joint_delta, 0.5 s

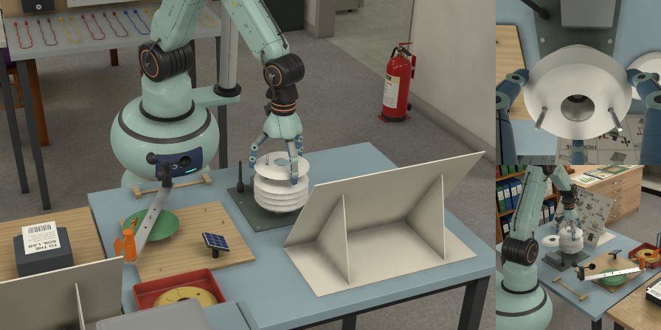R joints -22 19 109 -5 44 -35, 410 170 145, 0 0 -100, 50 87 0, 131, tips 0 -75 147, 64 36 147, -64 36 148. Torso joints 260. Base. Camera 1753 -447 979, -81 32 -49, 37 93 0

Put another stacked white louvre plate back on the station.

R502524509497465502485t500504501i496496501m504497501 B500500500
